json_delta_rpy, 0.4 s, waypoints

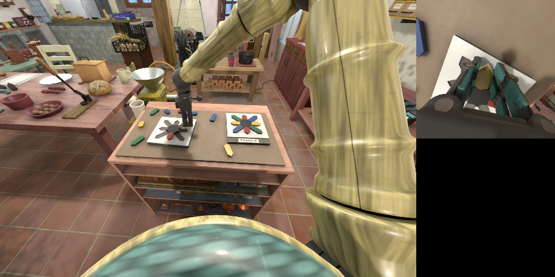R 740 5 81, 0 0 -100, -100 6 0, 28. Head -9 45. Camera 130 -13 553, 70 -11 -71, -15 -99 0

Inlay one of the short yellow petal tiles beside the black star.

{"arm": {"position": {"x": -18.5, "y": 17.4, "z": -6.5}, "rotation": {"roll": 0.0, "pitch": -0.1, "yaw": -11.6}, "grip": 0.00}}
